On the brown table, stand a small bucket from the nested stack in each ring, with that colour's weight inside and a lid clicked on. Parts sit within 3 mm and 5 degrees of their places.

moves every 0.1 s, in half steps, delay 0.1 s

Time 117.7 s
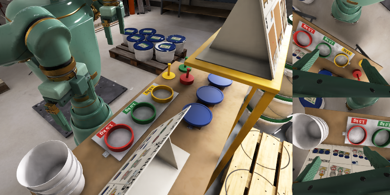C542 R452581325500600500531500595110e382538312 L466567422500600500531500595110e479508493

hold
L499500501 B500502495
B501507482
R499498501 B502513465
B503518451
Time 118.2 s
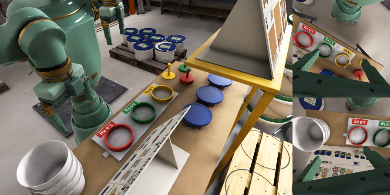C542 R447581323500600500536500593110e376538315 L466567420500600500536500593110e483508490

B504521440
B505523435
B505524435
B504522441
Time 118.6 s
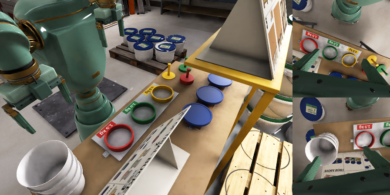C542 R427581323500600500553500585110e356538327 L463567414500600500552500585110e493508480

B503517453
B502512468
B500506484
hold
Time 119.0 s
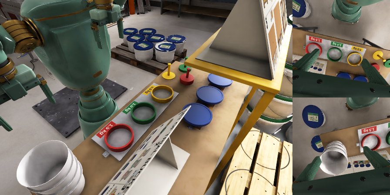C542 R416581324500600500561500579110e346538336 L462567411500600500561500579110e498508473

hold
hold
hold
R507508496499496501460 L511508509500502500460
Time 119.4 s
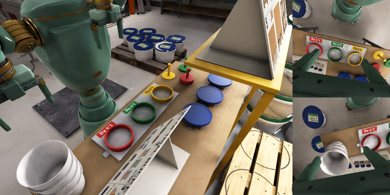C542 R416581324500600500561500579110e346538336 L462567411500600500561500579110e498508473

R518518490496490501460 L522516518500502500460
R535536482493484504460 L541532533500504500460
R548550473491478505460 L557544548500506500472
R555556469490474507460 L568552555500506500500
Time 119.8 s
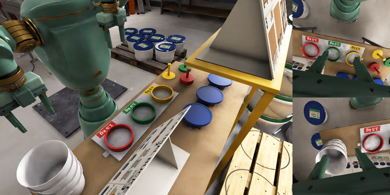C542 R423589320497600496552505585040e353538334 L470574418500600500563500578046e505513480

R554554470490472504486 L569554556500506500500
R541542477491478502500 L568554557501508499500
R523526484493488501500 L568552557501508499500
R510510493 L568554557501508499500
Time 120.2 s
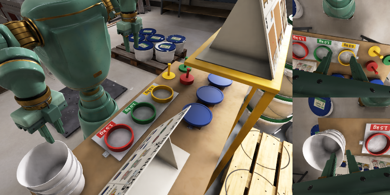C542 R431598314495599490538512592026e363540332 L485586429500600500567500574046e515524495

R503502500499498499500 L568554557500506500500
L569554556500506500500
L569554556501508499500
R499498499 L569554556501508499500e509558567
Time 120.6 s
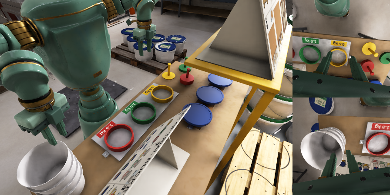C542 R432598314495599489537512592026e363540331 L500598441500600500571501570046e520536511

L568554557501506499500e502558568
L568554557501506499500
L569554556500506500500
L569552556500506500500
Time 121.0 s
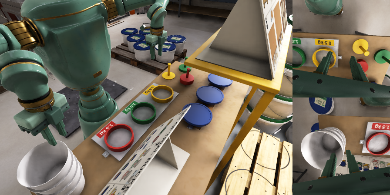C542 R432598314495599489537512592026e363540331 L515610453499600500575501567046e519548525

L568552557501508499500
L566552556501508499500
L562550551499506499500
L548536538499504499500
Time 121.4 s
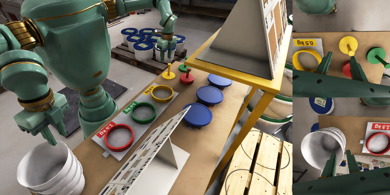C542 R432598314495599489537512592026e363540331 L529621465499600500578501562046e516555535

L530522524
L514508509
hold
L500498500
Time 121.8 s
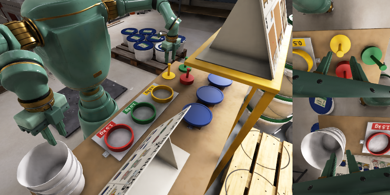C542 R432598314495599489537512592026e363540331 L534624468500600500579500562046e515556537

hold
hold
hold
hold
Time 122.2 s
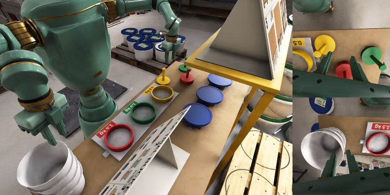C542 R432598314495599489537512592026e363540331 L534624468500600500579500562046e515556537

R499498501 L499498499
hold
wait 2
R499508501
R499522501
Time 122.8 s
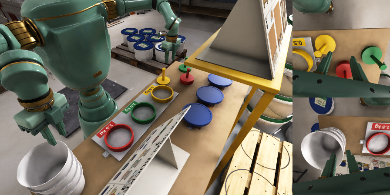C542 R432598314495599489537512592026e363540331 L533624468500600500579500562046e516556537

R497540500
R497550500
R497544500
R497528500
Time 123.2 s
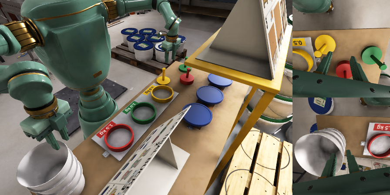C542 R431607314495599489537512592026e363544331 L533624468500600500579500562046e516556537

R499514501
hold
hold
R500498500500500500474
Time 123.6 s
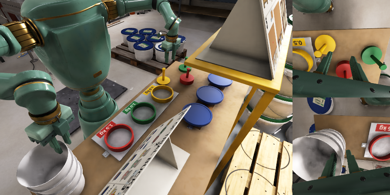C542 R431610314495599489537512592026e363545331 L533624468500600500579500562046e516556537

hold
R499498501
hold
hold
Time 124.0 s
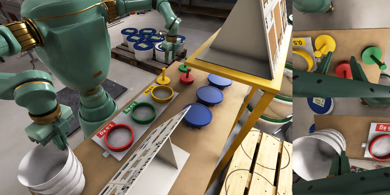C542 R431610314495599489537512592003e363545331 L533624468500600500579500562046e516556537

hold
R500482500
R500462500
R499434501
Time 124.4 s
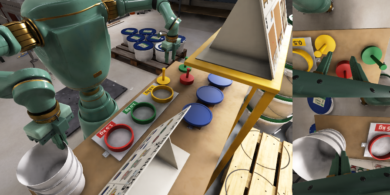C542 R431606314495599489537512592002e363544331 L533624468500600500579500562046e516556537

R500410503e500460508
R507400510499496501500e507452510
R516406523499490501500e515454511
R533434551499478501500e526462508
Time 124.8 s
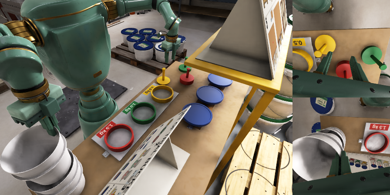C542 R433587317496599488534512593002e364535333 L533624468500600500579500562046e516556537

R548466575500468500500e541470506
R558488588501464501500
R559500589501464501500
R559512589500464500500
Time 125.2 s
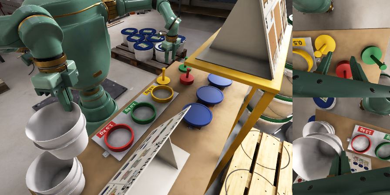C542 R445583334498599488509513599002e374529334 L533624468500600500579500562046e516556537

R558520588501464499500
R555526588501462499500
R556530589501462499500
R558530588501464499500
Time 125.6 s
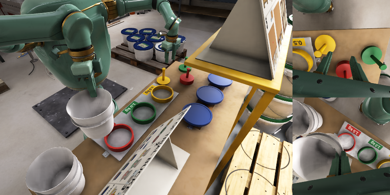C542 R457588353501599488482512598002e389530336 L533624468500600500579500562046e516556537

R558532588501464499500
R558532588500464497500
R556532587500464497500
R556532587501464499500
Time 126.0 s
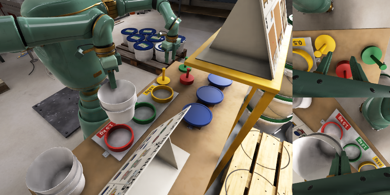C542 R470595371505599488457513589002e406533341 L534624468500600500579500562046e516556537

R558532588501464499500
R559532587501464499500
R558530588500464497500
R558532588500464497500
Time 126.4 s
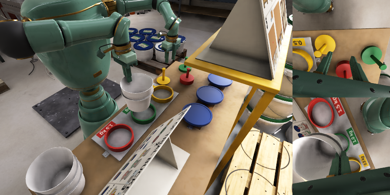C542 R482602390507599491434512575002e422538351 L534624468500600500579500562046e516556537

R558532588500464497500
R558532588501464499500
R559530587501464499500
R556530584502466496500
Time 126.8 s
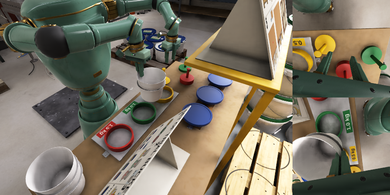C542 R495609409509599493417511554002e437546365 L534624468500600500579500562046e516556537

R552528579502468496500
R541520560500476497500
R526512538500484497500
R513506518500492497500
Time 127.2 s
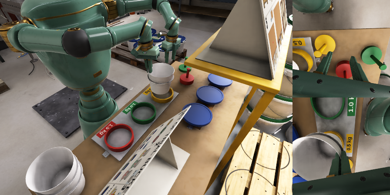C542 R504614422511599495408512538002e444553377 L534624468500600500579500562046e515556537

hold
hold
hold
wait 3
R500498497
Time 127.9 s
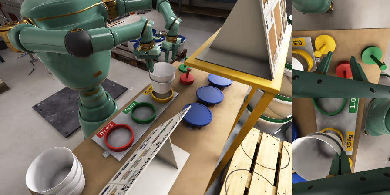C542 R504614423511599496408512537002e444553378 L534624468500600500579500562046e515556537

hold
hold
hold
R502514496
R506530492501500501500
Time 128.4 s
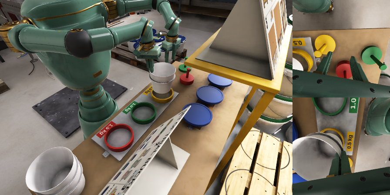C542 R504614422511599496408512537002e444554378 L534624468500600500579500562046e515556537

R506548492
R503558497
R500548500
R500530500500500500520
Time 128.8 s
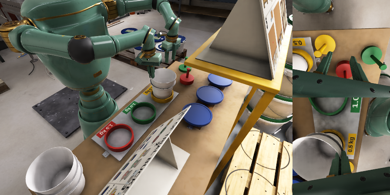C542 R505625421510599496408511537002e444562379 L534624468500600500579500562046e516556537

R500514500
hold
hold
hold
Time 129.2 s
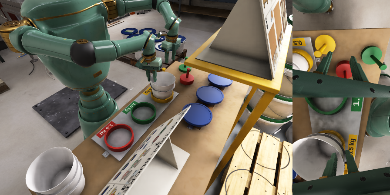C542 R505628421510599496408511537022e444563379 L534624468500600500579500562046e515556537

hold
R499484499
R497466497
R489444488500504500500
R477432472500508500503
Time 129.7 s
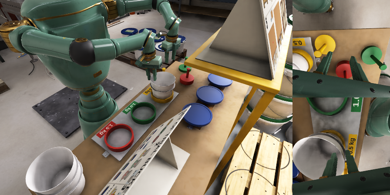C542 R505623421510599496408511538022e443559377 L534624468500600500579500562046e515556537

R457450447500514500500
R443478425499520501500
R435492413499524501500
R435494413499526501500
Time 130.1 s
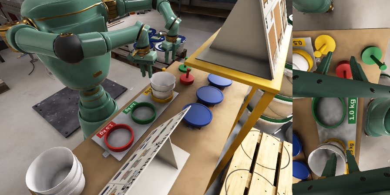C542 R496615408510599495413512548025e435552362 L533624468500600500579500562046e515556537

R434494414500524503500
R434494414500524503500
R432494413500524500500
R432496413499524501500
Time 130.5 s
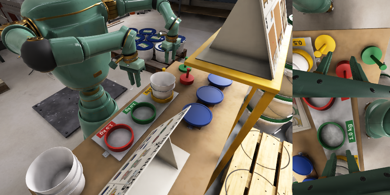C542 R482613390509599493423512563025e420548346 L534624468500600500579500562046e515556537

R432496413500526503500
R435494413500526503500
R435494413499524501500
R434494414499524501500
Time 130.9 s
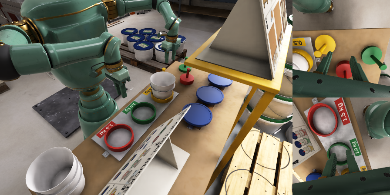C542 R468612371508599492436511576025e402547336 L534624468500600500579500562046e515556537

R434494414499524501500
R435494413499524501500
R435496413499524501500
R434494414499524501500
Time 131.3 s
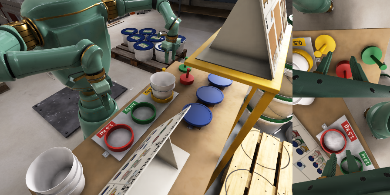C542 R454611353506599490450512586025e382547331 L533624468500600500579500562046e515556537

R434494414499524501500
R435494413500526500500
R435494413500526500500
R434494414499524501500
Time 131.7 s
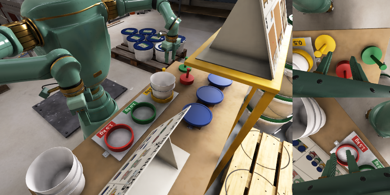C542 R440610334504599489467512594025e365549330 L533624468500600500579500562046e515556537

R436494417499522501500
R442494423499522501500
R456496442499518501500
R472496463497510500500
